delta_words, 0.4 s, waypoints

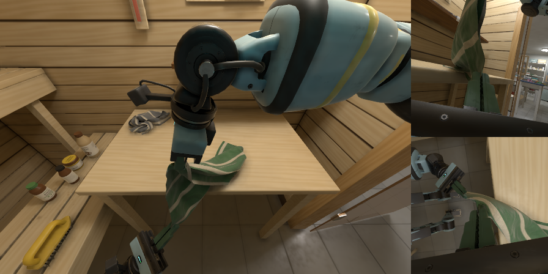R -56 242 185, -27 96 -2, -9 -1 100, 2. L -94 464 123, 69 -41 59, 65 0 -76, 2. Base. Head 0 42. Camera 1262, 0 67 74, 100 0 0

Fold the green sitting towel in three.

R right 38 up 26 tipright 1 close 1 L left 41 up 52 away 6 tipnear 6 cw 5 tipleft 7 close 2 B500500500 E499500
